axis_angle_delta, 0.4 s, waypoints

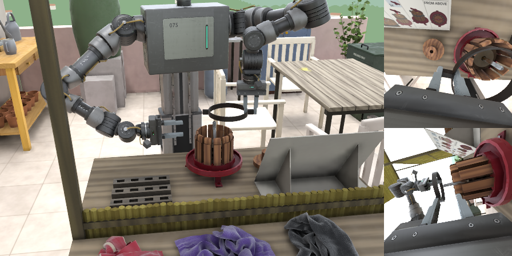R 347 -92 207, 11 99 0, 0 0 -100, 40. L 376 189 262, 1 1 -100, -30 -95 -1, 27. Base. Camera 1662 -349 802, -89 21 -41, 23 97 -2

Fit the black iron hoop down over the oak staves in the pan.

right position: 0.0 0.0 0.0; gripper: 3.9
left position: -0.3 -5.7 -4.4; rotation: -0.05 0.05 1.00 10.9; gripper: 0.1
base: 0.0 0.0 0.0
